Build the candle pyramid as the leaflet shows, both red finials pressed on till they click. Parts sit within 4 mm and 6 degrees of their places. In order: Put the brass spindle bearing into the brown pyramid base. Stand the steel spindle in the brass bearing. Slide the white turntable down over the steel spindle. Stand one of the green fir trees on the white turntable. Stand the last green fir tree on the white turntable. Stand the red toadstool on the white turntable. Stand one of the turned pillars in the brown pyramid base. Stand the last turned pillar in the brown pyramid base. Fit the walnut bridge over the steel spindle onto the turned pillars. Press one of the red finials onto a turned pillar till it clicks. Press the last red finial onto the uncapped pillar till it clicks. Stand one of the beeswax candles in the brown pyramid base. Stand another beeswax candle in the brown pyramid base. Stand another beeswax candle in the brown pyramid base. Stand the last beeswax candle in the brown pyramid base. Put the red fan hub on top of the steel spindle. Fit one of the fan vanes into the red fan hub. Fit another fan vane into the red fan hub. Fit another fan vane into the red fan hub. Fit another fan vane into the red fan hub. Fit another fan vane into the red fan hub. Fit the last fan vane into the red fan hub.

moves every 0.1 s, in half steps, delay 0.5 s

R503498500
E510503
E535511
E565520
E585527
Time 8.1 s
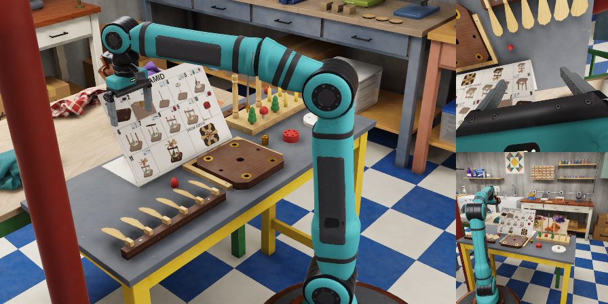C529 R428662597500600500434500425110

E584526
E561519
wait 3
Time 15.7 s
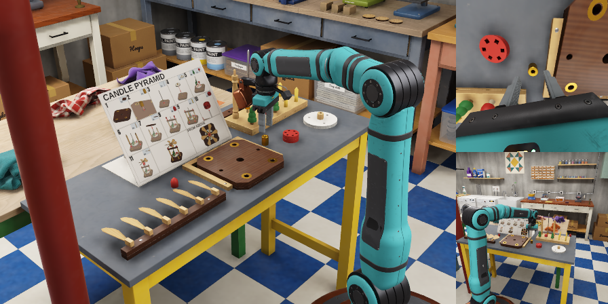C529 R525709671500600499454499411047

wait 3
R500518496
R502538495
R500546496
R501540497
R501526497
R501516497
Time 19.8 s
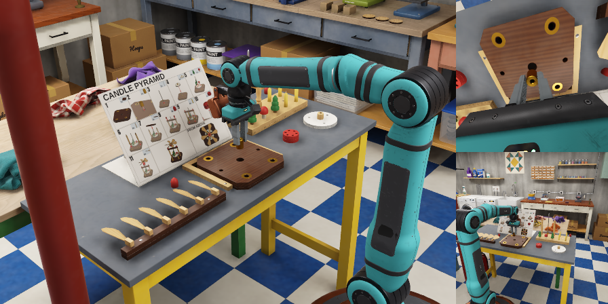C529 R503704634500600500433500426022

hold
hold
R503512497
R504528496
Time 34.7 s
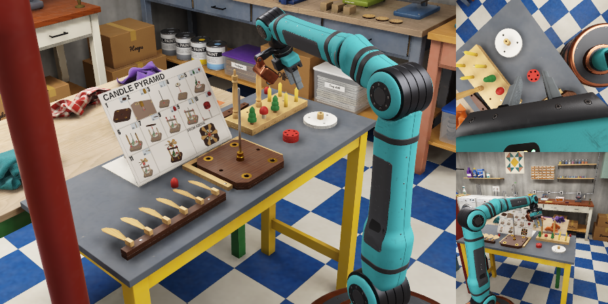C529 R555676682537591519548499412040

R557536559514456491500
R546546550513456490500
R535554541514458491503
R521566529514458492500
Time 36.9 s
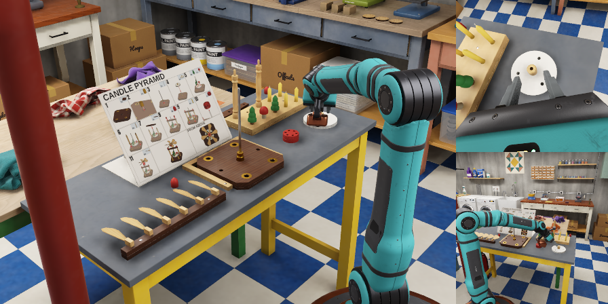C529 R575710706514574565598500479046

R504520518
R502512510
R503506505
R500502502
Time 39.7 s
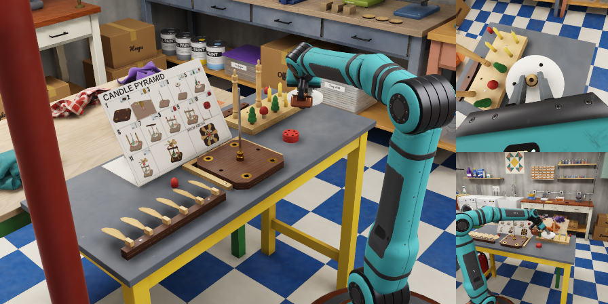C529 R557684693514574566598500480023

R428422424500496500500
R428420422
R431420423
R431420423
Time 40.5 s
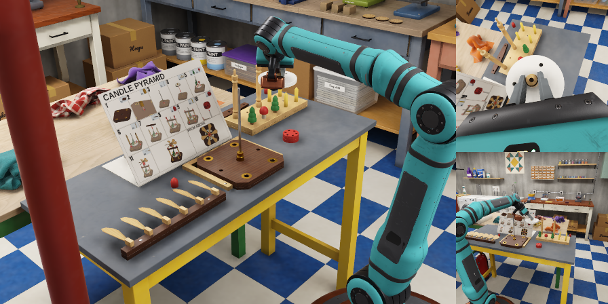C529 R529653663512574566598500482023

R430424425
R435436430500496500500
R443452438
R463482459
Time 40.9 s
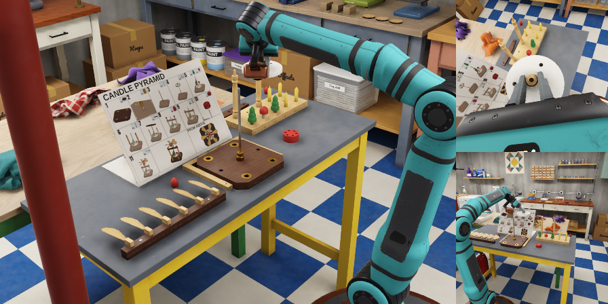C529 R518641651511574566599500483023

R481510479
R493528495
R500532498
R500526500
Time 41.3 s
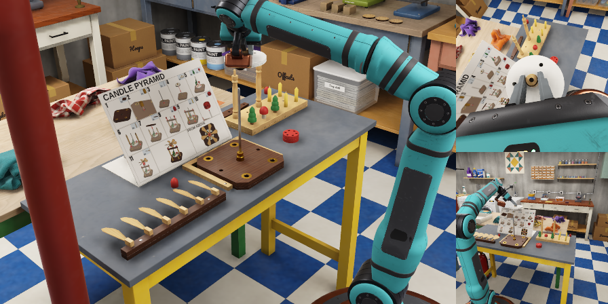C529 R505629637510574567599500485023

R502518500
hold
hold
R502498498
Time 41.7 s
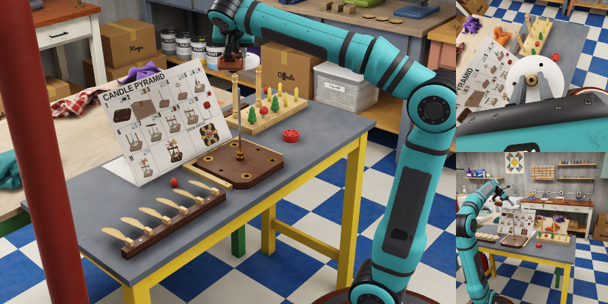C529 R503634635510574567599500485023

hold
hold
hold
hold
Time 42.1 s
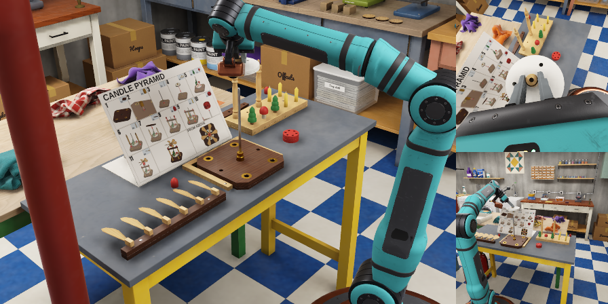C529 R503635635510574566599500485023

R504498499
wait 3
R502510500
R502524500
R502534500
R502534498498498500500
R502534498
R502534498
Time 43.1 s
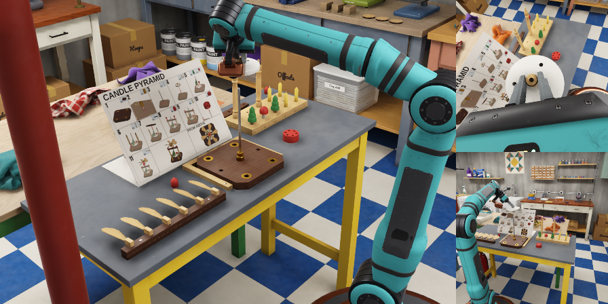C529 R503636636510574566599500485023

R502536500
R502534500
R502528500
R502522498
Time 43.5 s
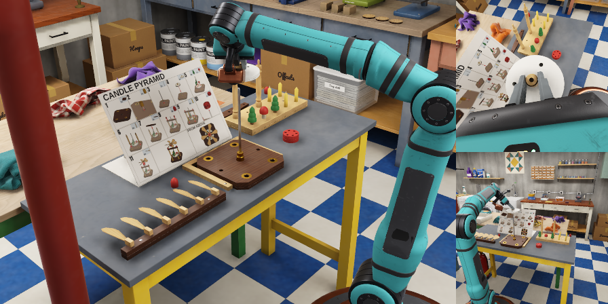C529 R503643636510574566599500486023

R502518498
R502516498
hold
R502502500
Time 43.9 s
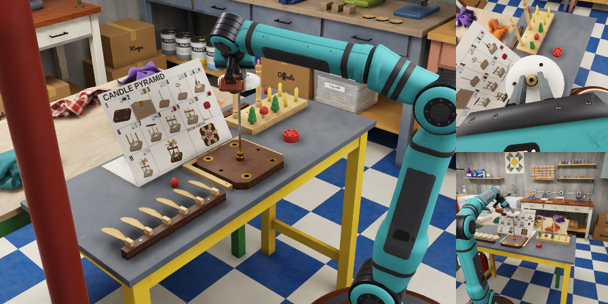C529 R503649636510574566599500486023

hold
hold
R502512498
R502528498
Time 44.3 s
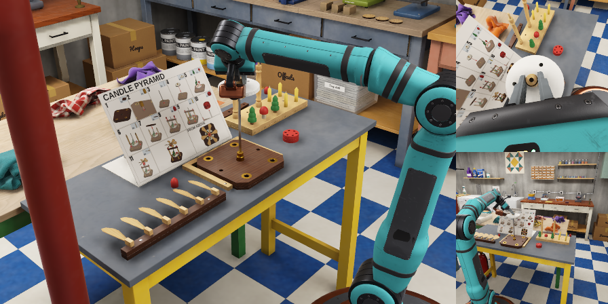C529 R503652636510575566599500486023

R502538498
R502540500
R502538498
R502540498
R502538498
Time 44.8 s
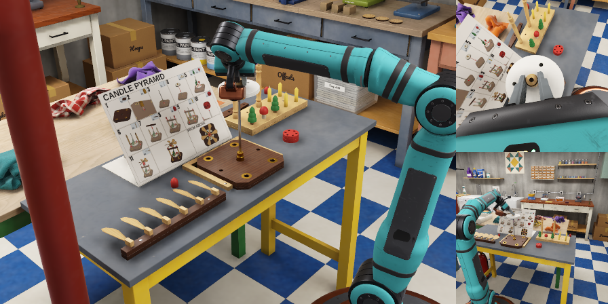C529 R503654636510575566599500486023

R502540500
R502538500
R502540498
R502538498
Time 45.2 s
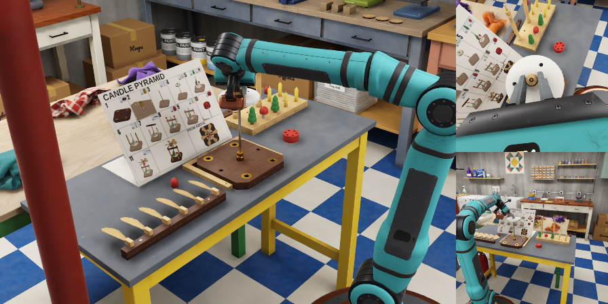C529 R503662636510574566599500486023

R502540498
R502538500
R502540498
R502540498
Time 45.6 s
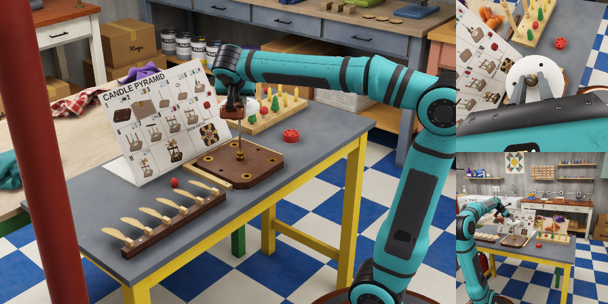C529 R503670636510574566599500486023

R502540498
R502538500
R502538500
R504540497
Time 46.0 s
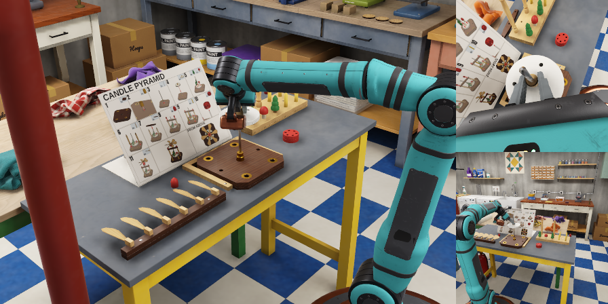C529 R503677636510574566599500486023

R502540498502498502500
R502538498
R502538498
R502538498
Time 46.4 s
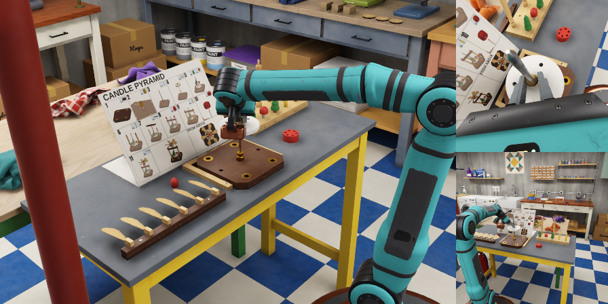C529 R503685636510575566599500486023

R502540500
R502540500
R502540500
R502534498
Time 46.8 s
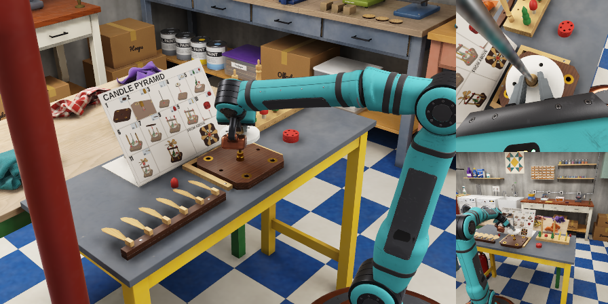C529 R503693636509574567599500487023

R502528498
R502518498
hold
hold
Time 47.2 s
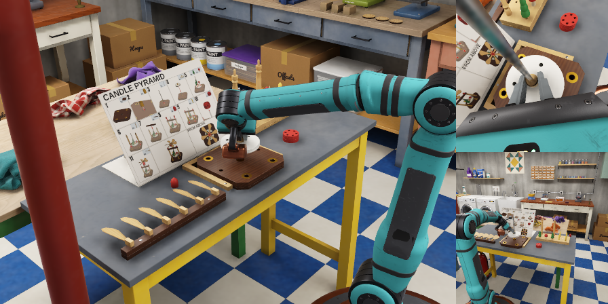C529 R503702636509574567599500487023

hold
R502500500498500500515
hold
hold
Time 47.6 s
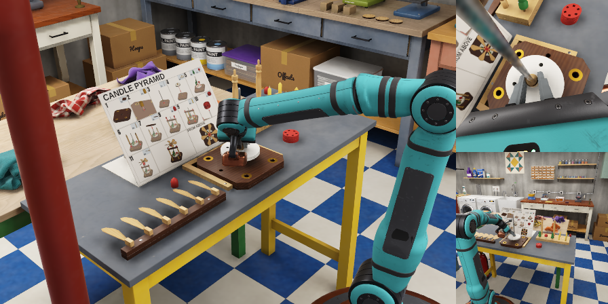C529 R503705636509574567599501487023

hold
R501488492
R499474478
R497450466500502500500
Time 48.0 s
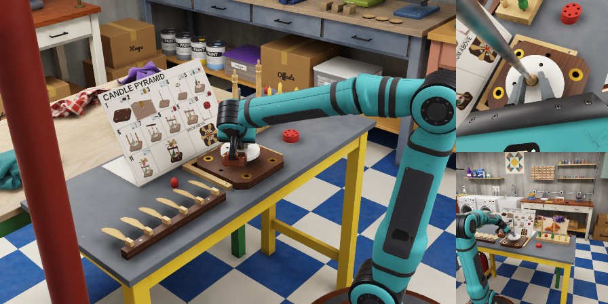C529 R503706636509574566599500487038

R497426464
R498404472498504500500
R500388484496506501500
R501378492494508501500
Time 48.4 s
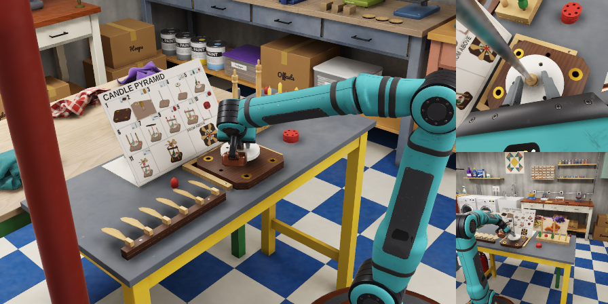C529 R503703633509574566599500487038

R504374497494508501500
R504372499496508501500
R504372499496508501500
R502374500496508501500
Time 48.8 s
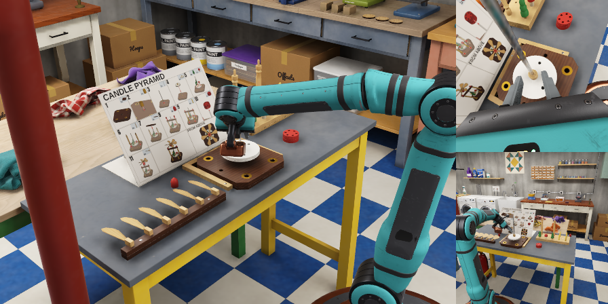C529 R502686629510576565599501484038

R502374502494508501500
R505384511492508502500
R506402527488510503500
R510440551484510504503
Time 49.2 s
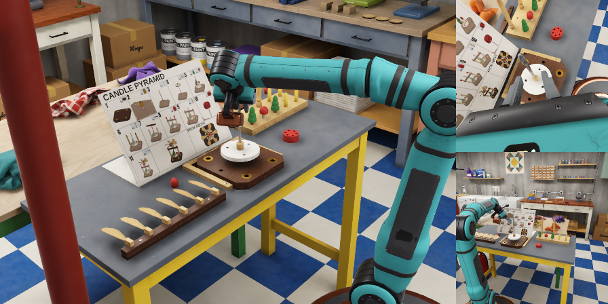C529 R502665629512578562598501480038

R511486576479510506500
R515526593477510506500
R515552600475508507500
R516562600479508507500
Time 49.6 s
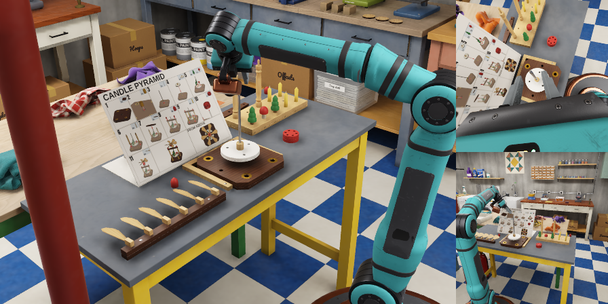C529 R503643631514582556597501474038

R516566600485508505500
R517566602491508503503
R518566604498508501500
R518564606504506499500
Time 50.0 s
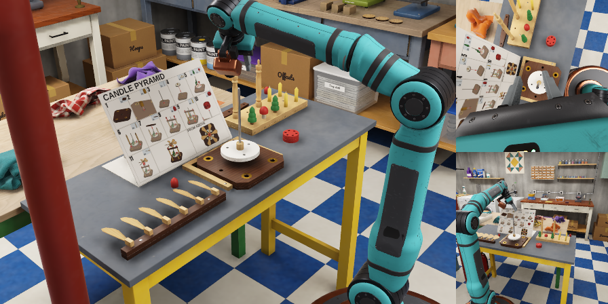C529 R505646646514589543595500469041

R517562607509506496500
R517566603513508495503
R516574597515508494500
R513586583513508495500
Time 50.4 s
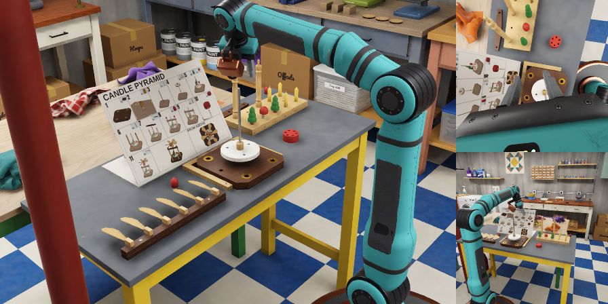C529 R508660667514593535593500464044

R510598568510508498500
R507602545506508499500
R504596522
R504578507500504500500
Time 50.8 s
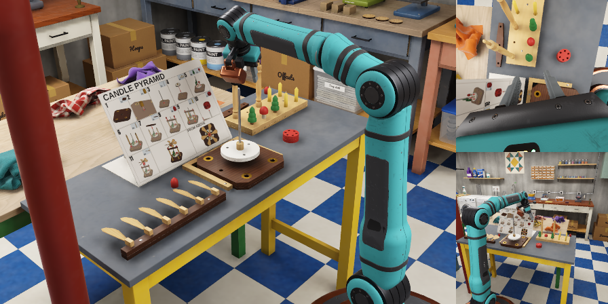C529 R511671684518590540592500460047

R502554499
R501534497
R500520496500502500500
R499510498
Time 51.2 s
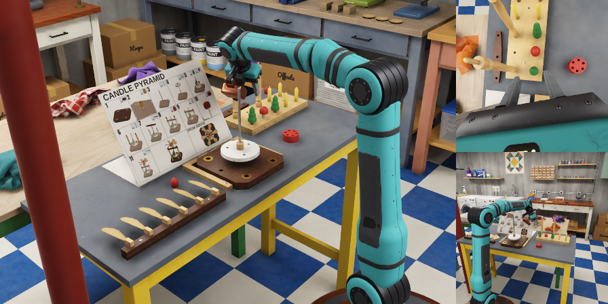C529 R512690695521588542590500455047

hold
hold
hold
hold
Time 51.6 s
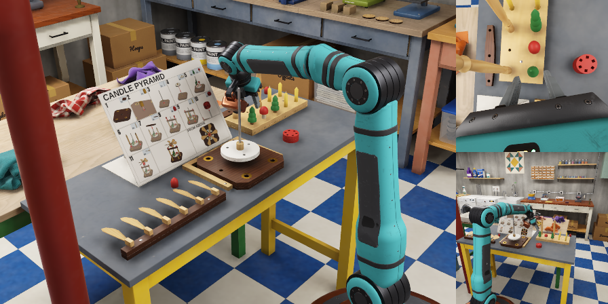C529 R512699695522588542589500454047

hold
hold
R500496496
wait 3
R504514507
R507530514
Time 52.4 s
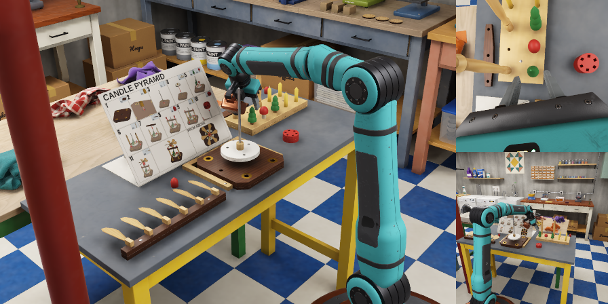C529 R512699695522588542589500454047

R510542520
R511542517
R509532513
R507522510
R505514506
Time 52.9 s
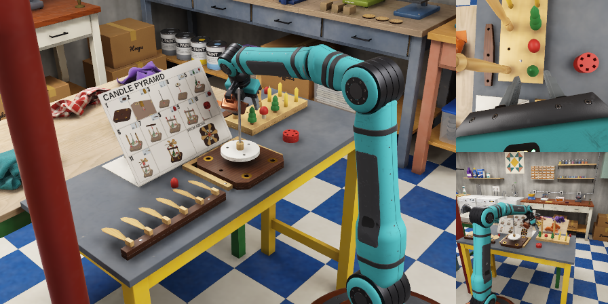C529 R512700695522588542589500454047

R505510504
R503504501
hold
hold
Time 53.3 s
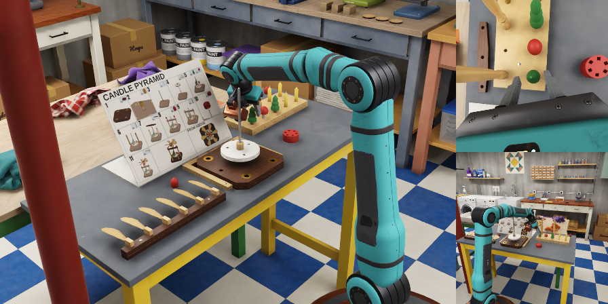C529 R514708699522588542589500454047

R501498497500500500460
R501498497500500500460
R501498497500500500460
R499496498500500500474
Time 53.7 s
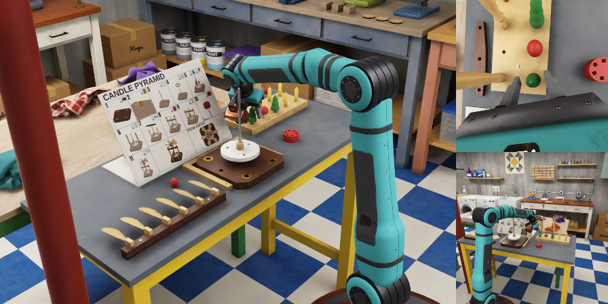C529 R514710700522588542589500454047

hold
hold
R502486499
R502464499
R501440497
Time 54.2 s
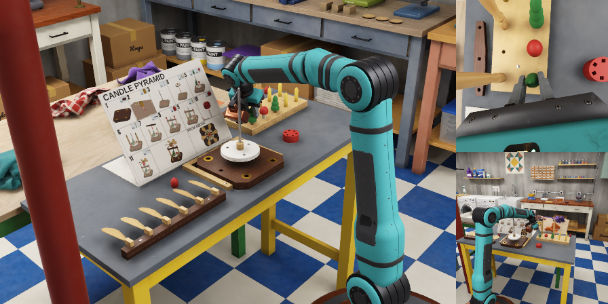C529 R515710699522588542589500454024

R501424497
R501426497
R501438497
R500438491
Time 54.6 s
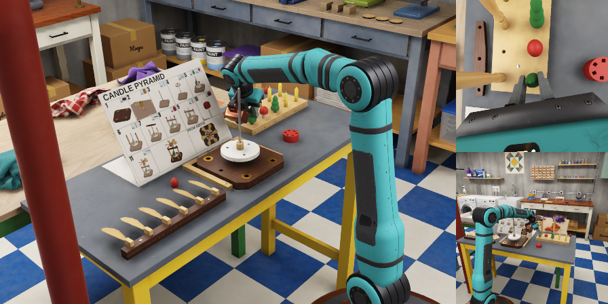C529 R514709700522588541589500454024

R499420480500504500500
R498402461500508500500
R494396438500512500500
R493404417500516500500
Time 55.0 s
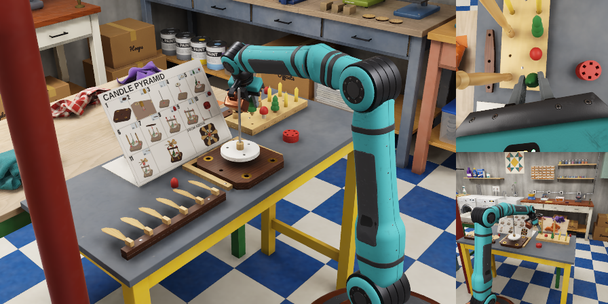C529 R514695699522588541589500454024

R491416399500520500500
R490428391500522500500
R489434385500524500500
R490434385499524498500
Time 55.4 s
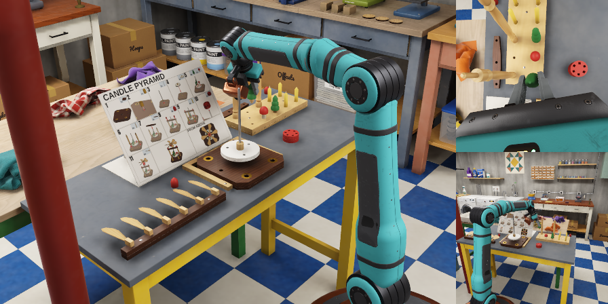C529 R514682695523589541587500451024

R490434384499524498500
R488434385499524498500
R490436383500524500500
R490436382499524501500
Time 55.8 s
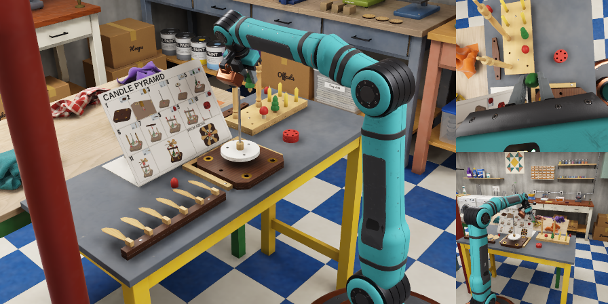C529 R512667677527588538581501441024

R490438384497524500500
R489450387497522500500
R489476394498522499500
R492518413500518500500
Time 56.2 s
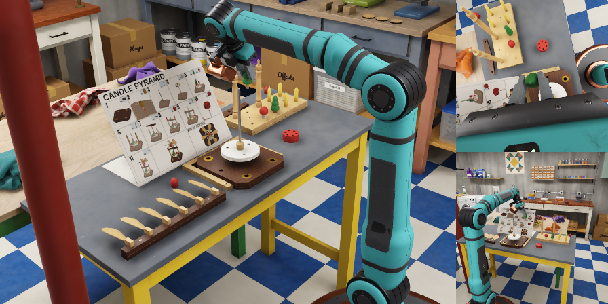C529 R510654654534588533570500428024

R495564439498512499500
R498600467498508499500
R500620486
R502626494
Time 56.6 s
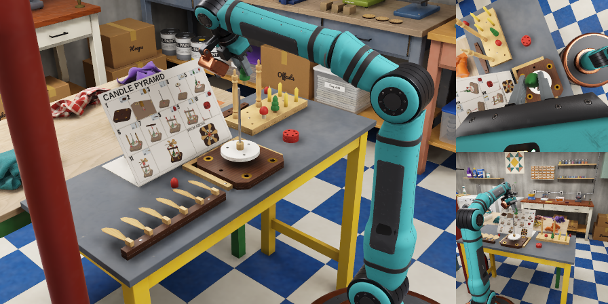C529 R508645633538588528559500419024

R501628498
R501620498
R501608498
R501584498
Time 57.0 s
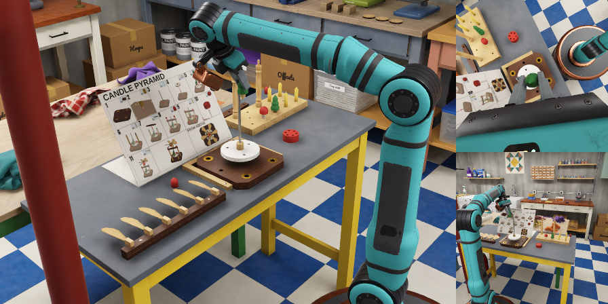C529 R507660625541588525554499416024

R501560498
R503538499
R503522499
R503510499
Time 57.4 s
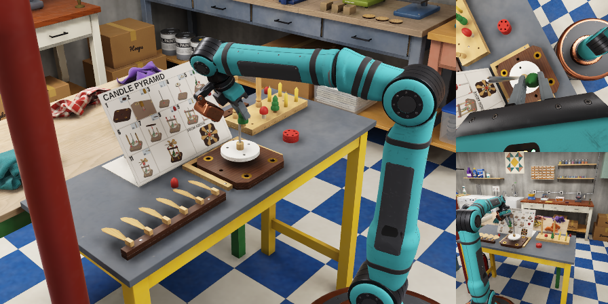C529 R507683625541588525554499416024

hold
R501500498
hold
hold
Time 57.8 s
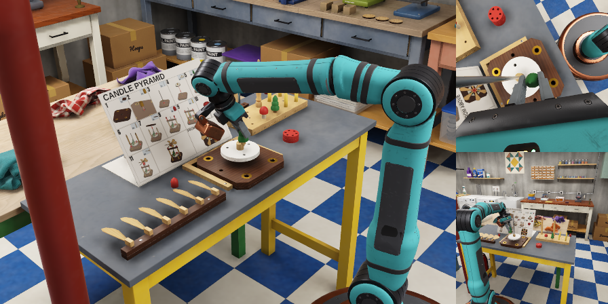C529 R507692625540588525554499416024

hold
hold
hold
hold
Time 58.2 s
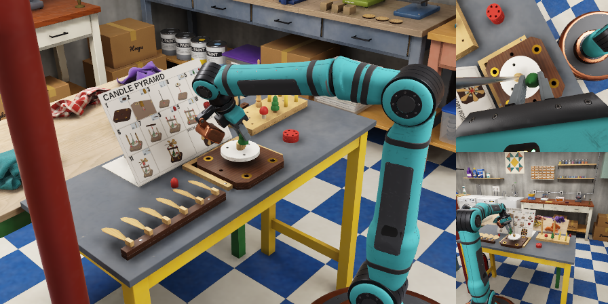C529 R507693625540588525554499416024

R503498502
hold
R503498499
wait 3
R503510499501500503500
R504524500
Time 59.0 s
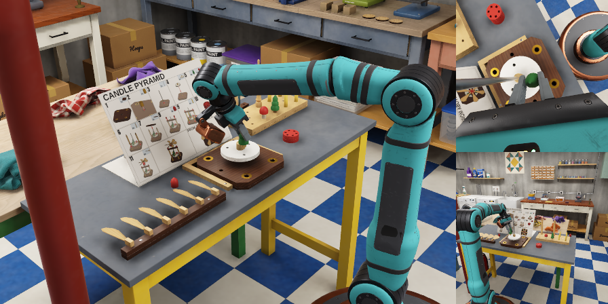C529 R507693625540588525554499416024

R504528500
R503524499502500501500
R500516500
R501512498
hold
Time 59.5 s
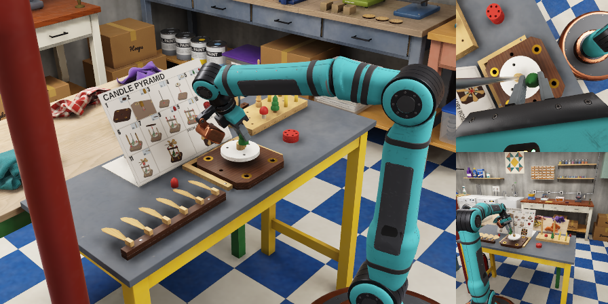C529 R507695625539588525554500416024

R503502499
hold
hold
R501502498
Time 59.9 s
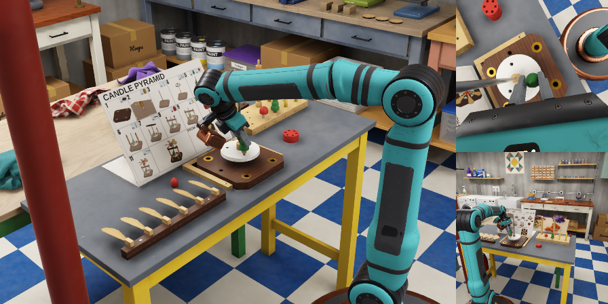C529 R507698625539588526554501416024

R501504498
R501504498
R503500499500500500514
hold
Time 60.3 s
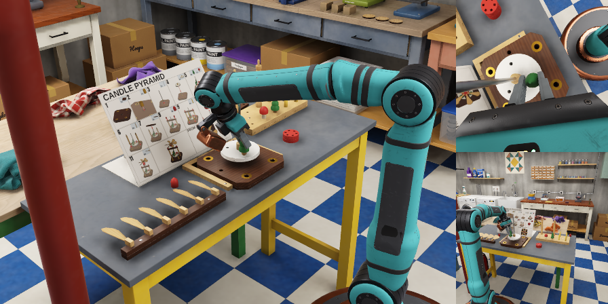C529 R507699625539588526554501416024

hold
R500498500
R498496499
R493480493
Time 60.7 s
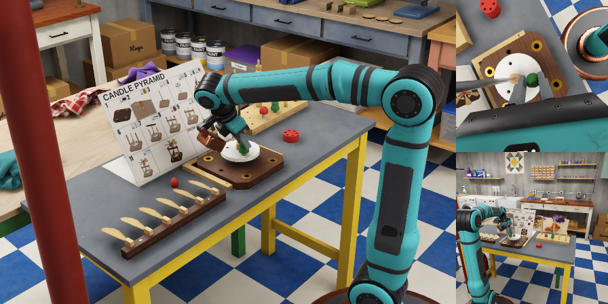C529 R507700625539588526554501416038

R486458489
R483430486500496500500
R483410489500492500500
R491390492501488498500
R498378496502486497500
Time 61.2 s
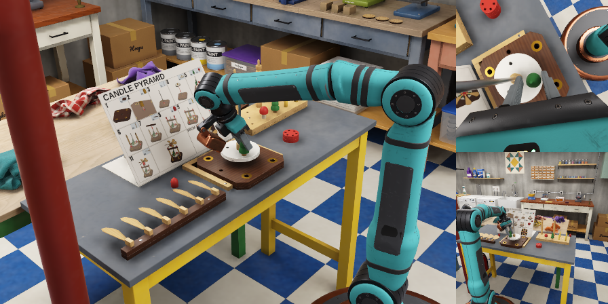C529 R506699625539588526554501416038

R500372500502484497500
R500372503502484497500
R502372507502482497500
R505378512501482498500
